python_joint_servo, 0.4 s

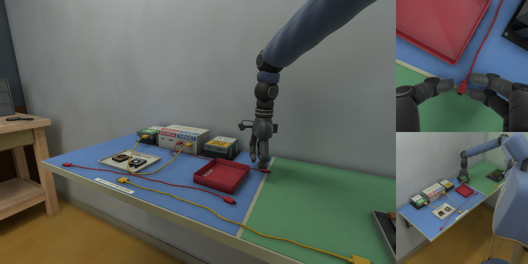R joints 94 81 -117 97 -65 -3 112, 586 -714 33, 2 -1 -100, 99 -11 2, 26, tips 0 -25 158, 15 24 160, -15 23 160. Torso joints 825. Base. Camera -88 -477 332, 97 -2 -26, -1 -100 2
arm.servo_j([1.635, 1.408, -2.050, 1.690, -1.141, -0.057, 1.948])
arm.gripper.move(0.026)
arm.move_thumb(0.000, -0.025, 0.158)
arm.move_index(0.015, 0.024, 0.160)
arm.move_middle(-0.015, 0.023, 0.160)
torso.move(0.825)
base.move(0.000, 0.000, 0.000)

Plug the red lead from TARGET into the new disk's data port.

arm.servo_j([1.593, 1.379, -2.049, 1.648, -1.096, -0.049, 2.039])
arm.gripper.move(0.027)
arm.move_index(0.015, 0.023, 0.160)
